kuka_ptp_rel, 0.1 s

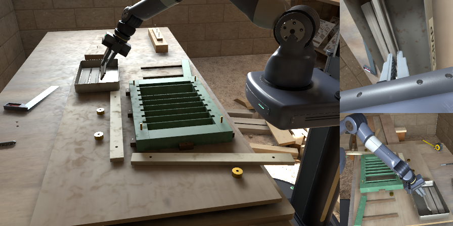R joints 40 70 48 35 41 26, 658 -389 95, 56 2 -83, -83 -2 -56, 7. Torso joints 519. Base. Camera 564 835 520, -13 -87 -48, -99 15 0

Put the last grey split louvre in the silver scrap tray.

PTP_REL {A1 -0.05, A2 0.74, A3 0.00, A4 0.20, A5 -0.66, A6 0.21}
GRIP(21.6)
